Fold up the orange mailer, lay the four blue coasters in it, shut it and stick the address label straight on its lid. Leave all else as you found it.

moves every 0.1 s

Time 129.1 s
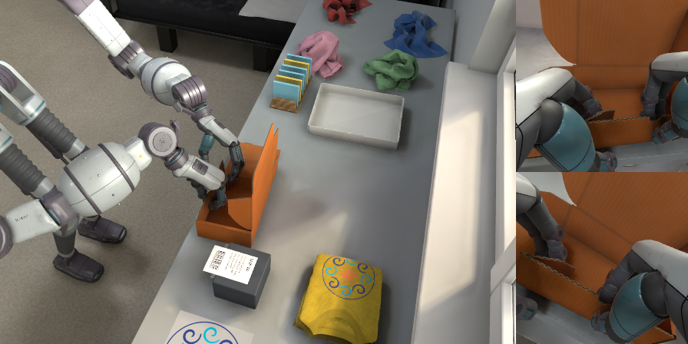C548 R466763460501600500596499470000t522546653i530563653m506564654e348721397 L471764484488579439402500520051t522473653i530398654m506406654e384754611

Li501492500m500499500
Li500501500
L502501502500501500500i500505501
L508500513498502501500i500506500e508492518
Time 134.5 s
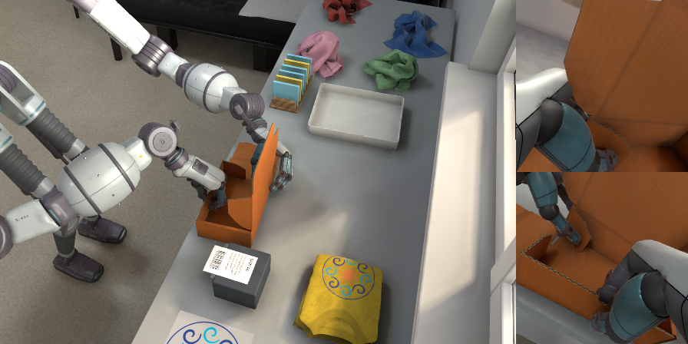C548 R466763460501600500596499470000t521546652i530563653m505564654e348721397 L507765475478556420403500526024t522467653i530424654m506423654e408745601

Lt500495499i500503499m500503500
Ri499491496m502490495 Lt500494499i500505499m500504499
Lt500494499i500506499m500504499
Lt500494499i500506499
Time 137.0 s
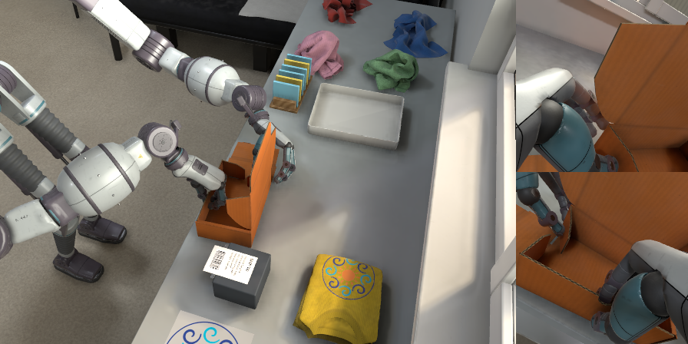C548 R466763460501600500596500470000t522546652i530563653m507564654e348721397 L509763484479556420403500525038t521475653i530416655m506417654e408744607

L512495533503500499500t500495500
L516494537506500499500t500494500
L519492539507500499500t500495500
L517494541507500499500
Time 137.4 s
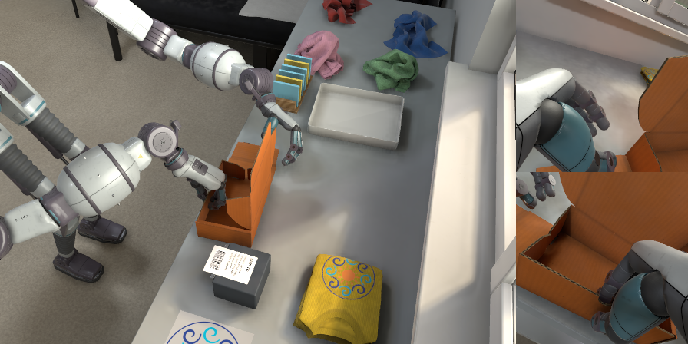C548 R466763460501600500596500470000t522546652i530563653m507564654e348721397 L516760500480562424403500525032t521469653i530417655m506417654e410739617

L509497545505500499500
L499502550503500499500
L493505553502500499500
R500504499501500500500 L493505551502500499500
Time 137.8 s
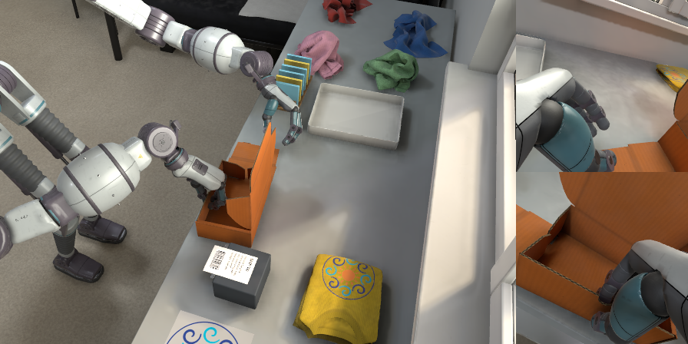C548 R466763460501600500596500471000t522546652i530563653m507564654e348721397 L515761522482566427403501524031t521468653i530417655m506417654e407735631

R499499496506500499500 L494505532
R498492493511500498500 L496506512
R498487490514500497500 L497505499
R498485490514501496500
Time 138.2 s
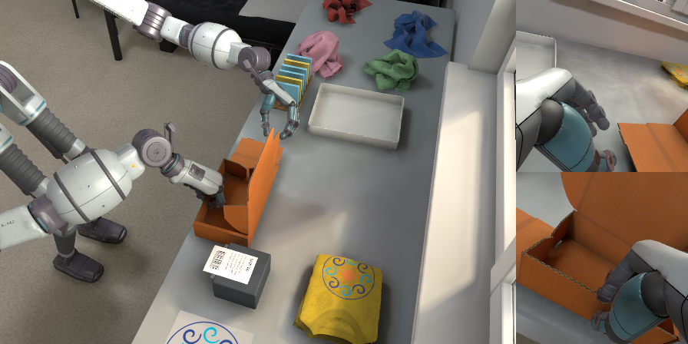C548 R465760457504599516596501471000t522546652i530564654m507564653e342719394 L514763527482567428403501525031t521468653i530417655m506417654e404734638

R498488493511501497500
R499491495508500498500 L500500501
R500495497505500499500
Re497496496
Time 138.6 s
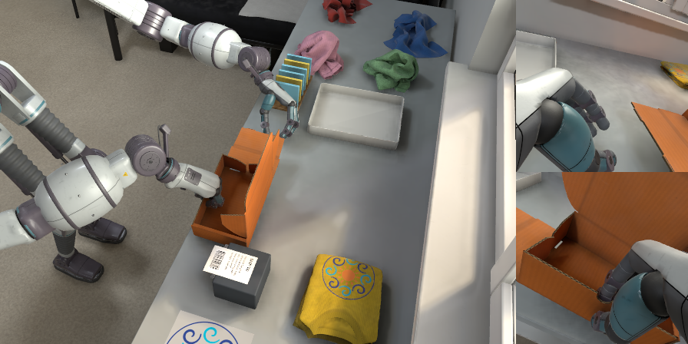C548 R465756456506597525596501471000t522546652i530564654m507564653e337717391 L514763527482567428403501525031t521468653i530417655m506417654e404734638

hold
hold
L498504500
L496506499
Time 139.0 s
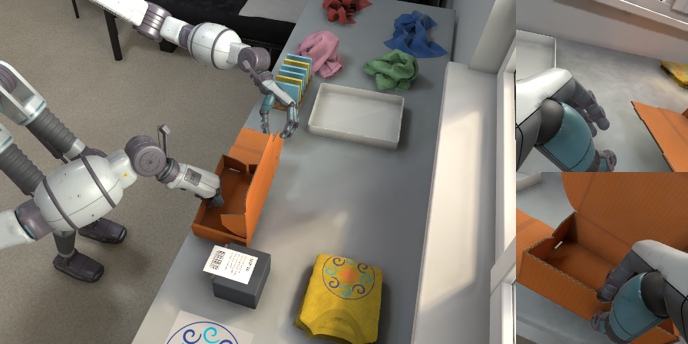C548 R465756456506597525596501470000t522546652i530564654m507564653e337716390 L513764527482567428403500525031t521468653i530417655m506417654e403734637

L492505489
L489502477
L487500470
L488500472
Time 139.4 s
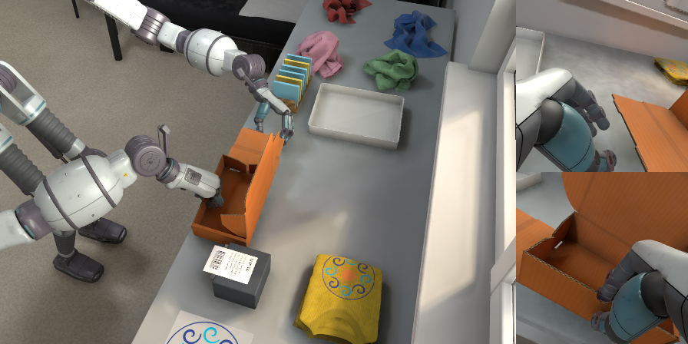C548 R465756456506597525596501470000t522546652i530564654m507564653e337716390 L508764518482567428403500525031t521468653i530417655m506417654e402737634

L493500483
hold
hold
hold
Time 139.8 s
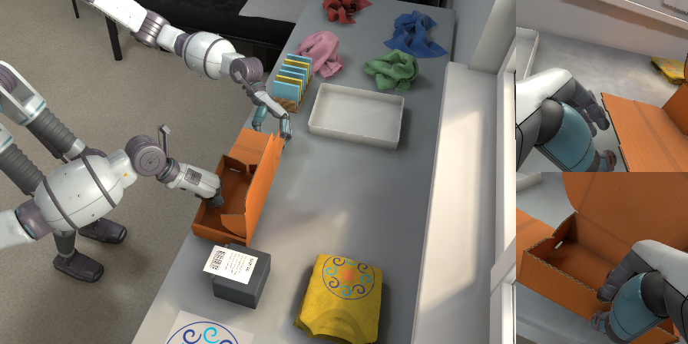C548 R465756456506597525596501470000t522546652i530564654m507564653e337716390 L507765515482567428403500525031t521468653i530417655m506417654e402738632

R500504503496500501500 L501497497t500502500i500498500m500497500
R501509505492500502500 L502495495499500501500t500506500i500494500m500494500
R502512507490500502500 L503494494t500509500i500491500m500491500
R502511507489500502500 L503494494499500500500t500511500i499488499m500490500
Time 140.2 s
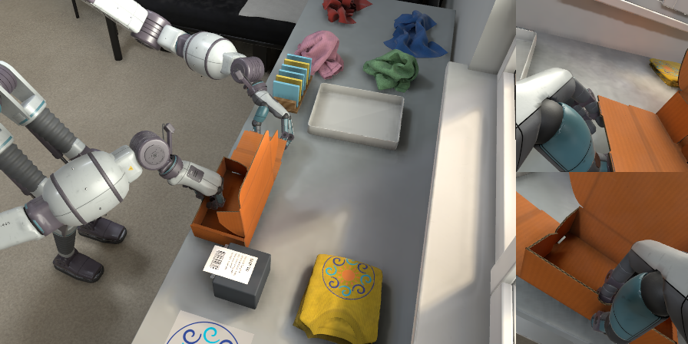C548 R465760458504599515595500470000t522546652i530564654m507563653e341718393 L508763513481566427403500525044t521474653i530409655m506410654e403738630

R502511507490500503500 L506491493498500500500t500511500i499486499m500490500
R501510506491500503500i499489495m500493497 L509490492497500501500t500507500i500488499m500493500
R501509505492500502500 L512489492496500501500t500504500i500492500
R501507504494500501500 L512490491496500501500t501502500
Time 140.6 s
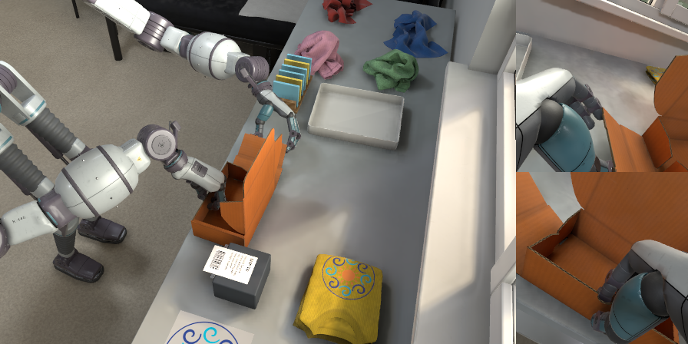C548 R466763459501600502595500470000t522546652i530564653m507563654e347720397 L512758510481562424403500525064t520483653i530396654m505401654e406738627

R500504502497500501500 L511488489495500501500i500502500
L510486486493500502500i500505500e509499489
L509487486492500502500
L508486485492500502500
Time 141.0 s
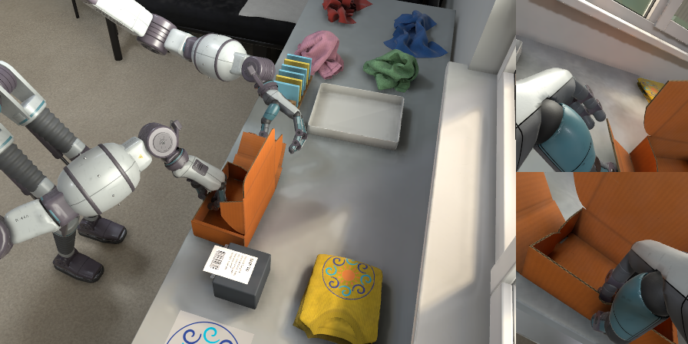C548 R466763459501600500595500470000t522546652i530564653m506563654e348721397 L516752504479554418403500525064t520484653i529400654m505401654e410737622

R499504501 L506488484492500502500
L505490483492499502500t502499501
L502491483492499502500
L498491482492499502500
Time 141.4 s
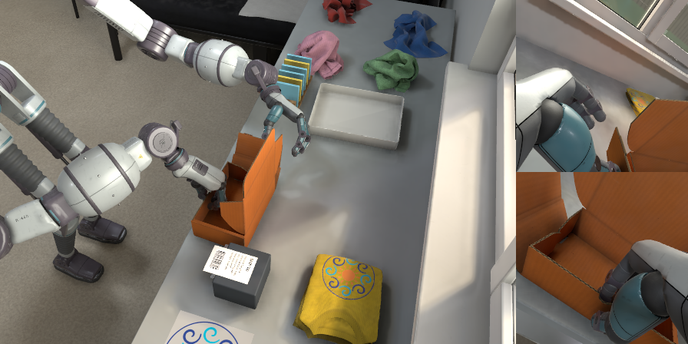C548 R466763459501600500595500470000t522546652i530564653m506563654e348721397 L517747497478543413403500525063t521484654i529400654m505401654e411739616

L495491478490500503500t502498500
L493493475488500503500
L496496482491500502500
hold
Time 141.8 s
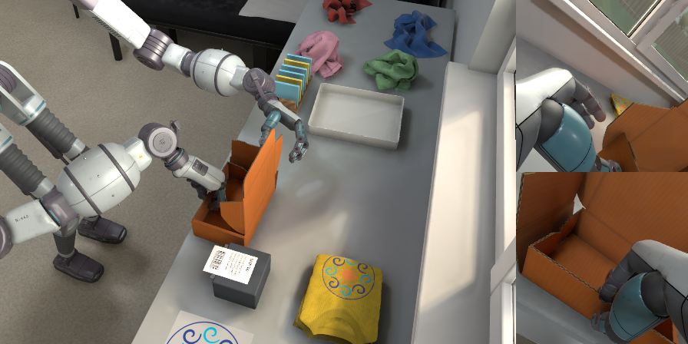C548 R466763459501600501595500470000t522546652i530564653m506563654e348721397 L515744488476531408403500525062t522483654i529400654m505401654e408743608

hold
hold
hold
hold
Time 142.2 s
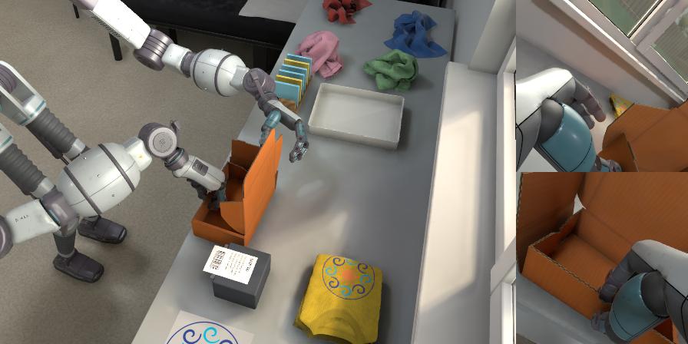C548 R466763459501600500595500470000t522546652i530564653m506563654e348721397 L515744489476531408403500525062t522483654i529400654m505401654e408743608

L505503485500507501500t500497499i500503500m500503500
L508504473499513501500t499493500i500507501m500507500
L504502476498510500500t499490500i500510501m500510500
L496502490t500489500i500511500m500511500
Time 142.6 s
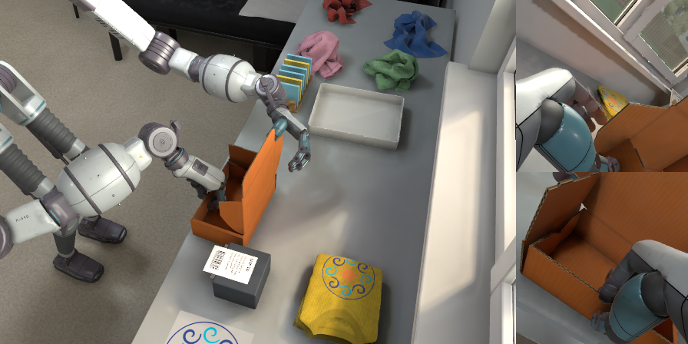C548 R466764460500600501595500470000t522546652i530564653m506563654e348721398 L516745481464529411407500537046t521475653i529408655m506409654e415741599

R500504500 L492500499t500494500i500503500m500502500
L492499500t500496499i500504499m500502500
L492501499t501489498i500509498m500504499
L492502498t502482496i500515497m501508498
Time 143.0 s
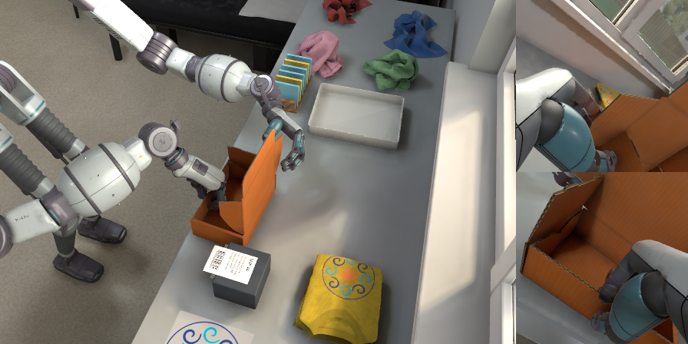C548 R466763460500600501595500470000t522546652i530564653m506563654e348721398 L512745481465529411407500537029t522465652i529417653m506414654e413742601

L492501498t501482495i500513497m501508498
L493500498t501486496i500510498m500507498
L494500496t500496500i500505500m500504500
L495501493499501501500t498516505i500492503m499496502
